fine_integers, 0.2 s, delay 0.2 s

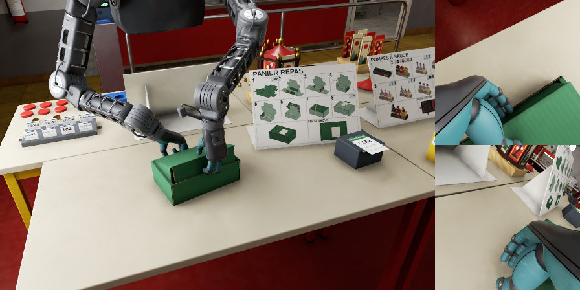R 347 -111 829, 0 1 -100, -10 100 1, 25, tips 15 27 125, 23 67 125, 7 67 125, -10 40 66. L 524 -72 913, -61 -6 -79, -78 -8 62, 44, tips 15 -16 124, 23 -75 125, 6 -75 125, -10 -41 61. Base. Camera 1310 -397 1474, -78 37 -51, 44 90 -3
34696,-11131,82897,-1521,31335,88,2454,1480,2723,12455,2342,6673,12507,657,6679,12545,-1012,4023,6644,52362,-7190,91305,19152,-17403,-6012,4362,1478,-1640,12419,2344,-7462,12507,589,-7542,12491,-989,-4100,6092,0,0,0

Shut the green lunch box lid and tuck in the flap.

34649,-11111,82914,-1507,31366,86,2455,1452,2684,12476,2421,6693,12504,655,6675,12548,-1012,4078,6704,52916,-7131,89531,21153,-19228,-3516,4352,1484,-1717,12399,2338,-7578,12501,586,-7614,12480,-991,-3970,6563,2,7,-2
